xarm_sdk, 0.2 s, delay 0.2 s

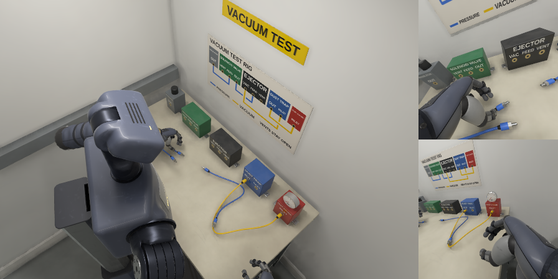R 350 -231 133, -18 72 -67, 93 35 13, 26, tips 15 26 125, 24 67 125, 6 68 125, -10 40 66, -21 39 60. L 250 437 61, 20 -22 -95, -82 -56 -4, 26, tips 15 -26 124, 24 -67 125, 7 -68 125, -10 -40 66, -21 -39 59. Base. Camera 117 -436 1246, 20 57 -79, 95 -33 1
right.set_servo_cartesian([350.1, -231.4, 132.7, 169.1, -47.2, 118.7])
right.set_gripper_position(233)
right.move_thumb(14.8, 26.0, 124.5)
right.move_index(23.8, 67.0, 125.2)
right.move_middle(6.1, 67.6, 125.1)
right.move_ring(-9.7, 40.2, 66.1)
right.move_little(-21.4, 38.9, 59.6)
left.set_servo_cartesian([249.5, 436.8, 60.8, -177.6, -17.2, -56.3])
left.set_gripper_position(231)
left.move_thumb(15.0, -26.5, 124.3)
left.move_index(23.8, -67.3, 125.3)
left.move_middle(6.6, -67.9, 125.2)
left.move_ring(-9.8, -40.0, 65.8)
left.move_little(-21.4, -39.1, 59.3)
base.move(0.0, 0.0, 0.0)

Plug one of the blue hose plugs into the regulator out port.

right.set_servo_cartesian([350.4, -231.6, 132.6, 169.1, -47.2, 118.7])
right.set_gripper_position(229)
right.move_thumb(15.2, 25.8, 124.1)
right.move_index(23.8, 67.1, 125.3)
right.move_middle(6.0, 66.9, 125.2)
right.move_little(-21.2, 38.9, 59.7)
left.set_servo_cartesian([257.2, 427.9, 25.1, -180.1, -8.0, -55.3])
left.move_index(23.8, -67.8, 125.4)
left.move_ring(-9.8, -39.9, 65.8)
left.move_little(-21.2, -39.1, 59.3)
base.move(-0.1, 0.0, 0.0)
